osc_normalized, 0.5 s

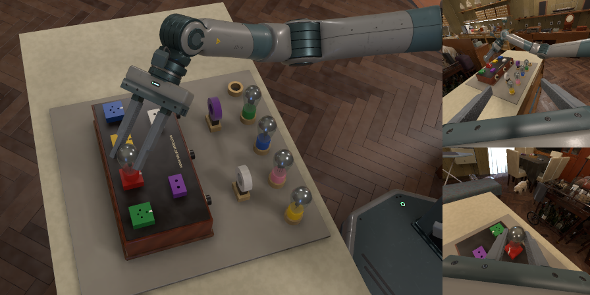R 891 -376 169, 69 43 -59, 53 -85 -1, 41. L 486 29 302, 29 -86 -42, -95 -32 0, 128. Camera 1045 123 949, -34 -46 -82, -86 51 8

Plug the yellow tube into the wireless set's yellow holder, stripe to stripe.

[-0.005, 0.004, 0.021, -0.003, 0.000, 0.004, -0.04, -0.005, 0.001, 0.002, 0.000, 0.000, 0.000, -1.00]
